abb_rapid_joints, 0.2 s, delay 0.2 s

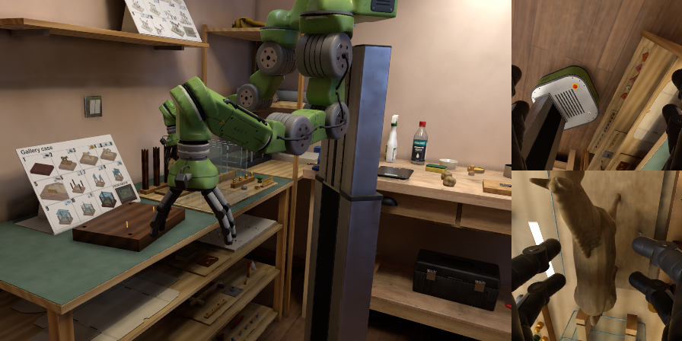R joints 52 34 22 37 126 137 120, 383 -595 938, -18 17 -97, 70 -67 -25, 62, tips 18 -39 147, 18 39 147, -18 39 147, -18 -39 147. L joints 35 -10 79 43 121 147 -118, 440 448 1046, 0 0 -100, 92 -39 0, 126, tips 18 74 147, 18 -74 147, -18 -74 147, -18 74 147. Torso joints 820. Base. Camera 524 1223 1356, -25 -94 -23, -97 25 4
T_ROB_R: MoveAbsJ [51.9,33.6,22.3,37.3,126.5,136.8,119.9], vmax, fine, tool0;
T_ROB_R: g_MoveTo 61.7;
T_ROB_R: Set_thumb [18.4,-38.6,146.7];
T_ROB_R: Set_index [18.4,39.1,146.9];
T_ROB_R: Set_middle [-18.4,39.1,146.9];
T_ROB_R: Set_ring [-18.4,-39.1,146.9];
T_ROB_L: MoveAbsJ [35.2,-9.7,79.4,42.5,120.5,147.2,-117.8], vmax, fine, tool0;
T_ROB_L: g_MoveTo 126.1;
T_ROB_L: Set_thumb [18.4,74.0,146.6];
T_ROB_L: Set_index [18.4,-74.1,146.5];
T_ROB_L: Set_middle [-18.4,-74.1,146.5];
T_ROB_L: Set_ring [-18.4,74.1,146.5];
Set_torso [820.3];
Set_base [0.0,0.0,0.0];

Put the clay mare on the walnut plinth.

T_ROB_R: MoveAbsJ [52.0,33.0,21.3,38.2,127.6,135.2,121.0], vmax, fine, tool0;
T_ROB_R: g_MoveTo 61.9;
T_ROB_R: Set_thumb [18.4,-38.8,146.8];
T_ROB_R: Set_index [18.4,38.7,146.8];
T_ROB_R: Set_middle [-18.4,38.7,146.8];
T_ROB_R: Set_ring [-18.4,-38.7,146.8];
Set_base [0.2,0.0,0.0];
